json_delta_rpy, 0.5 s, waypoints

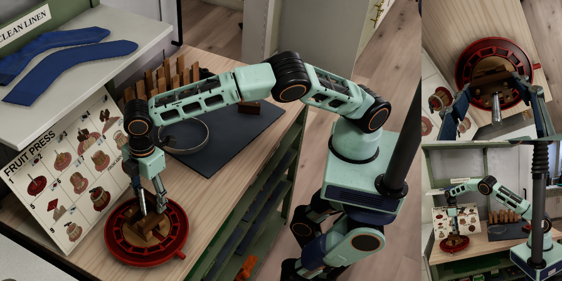R 545 363 142, 0 0 -100, -92 40 0, 79. Base. Camera 155 1094 1108, 21 -70 -68, -96 -28 0

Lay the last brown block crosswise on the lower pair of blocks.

{"arm": {"position": {"x": 0.0, "y": 0.0, "z": 10.0}, "rotation": {"roll": -0.1, "pitch": 0.1, "yaw": 0.5}, "grip": 0.68}, "base": {"forward": -0.1, "left": 0.2, "turn_left": 0.0}}
